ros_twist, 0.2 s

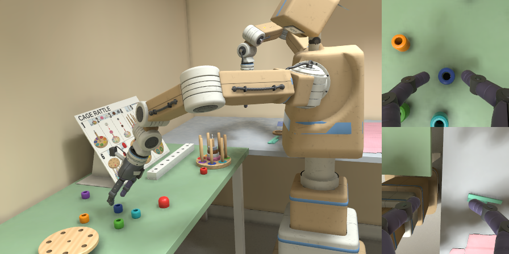R 331 -329 201, 1 1 -100, 0 -100 -1, 65, tips 0 -42 146, 0 39 147. L 555 414 51, 53 0 -85, 0 -100 0, 42, tips 0 29 146, 0 -29 147. Base. Camera -50 1206 495, 39 -89 -24, -92 -39 -7

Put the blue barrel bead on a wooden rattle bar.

right_twist: {linear: {x: -0.001, y: -0.002, z: 0.001}, angular: {x: -0.01, y: 0.00, z: 0.00}}
right_gripper: {position: 0.058}
right_thumb: {thumb_x: 0.000, thumb_y: 0.023, thumb_z: 0.000}
right_index: {index_x: 0.000, index_y: -0.017, index_z: -0.002}
left_twist: {linear: {x: 0.000, y: 0.001, z: -0.002}, angular: {x: 0.00, y: 0.00, z: 0.00}}
left_gripper: {position: 0.042}
left_thumb: {thumb_x: 0.000, thumb_y: 0.000, thumb_z: 0.000}
left_index: {index_x: 0.000, index_y: 0.000, index_z: 0.000}
cmd_vel: {linear: {x: 0.000, y: 0.000}, angular: {z: 0.00}}
